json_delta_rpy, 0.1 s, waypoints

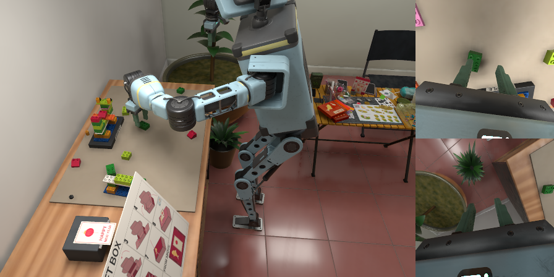R 338 -297 202, 0 0 -100, 19 98 0, 39. L 553 269 73, 0 0 -100, 31 95 0, 47. Base. Camera 77 1271 963, 13 -72 -68, -98 -18 1

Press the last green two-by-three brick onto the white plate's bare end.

{"right": {"position": {"x": -0.6, "y": -0.1, "z": 0.4}, "rotation": {"roll": 0.2, "pitch": 0.2, "yaw": -0.3}}, "left": {"position": {"x": 8.6, "y": -27.8, "z": -16.8}, "rotation": {"roll": -0.2, "pitch": -0.3, "yaw": -2.2}}, "base": {"forward": -0.1, "left": 0.4, "turn_left": 0.0}}
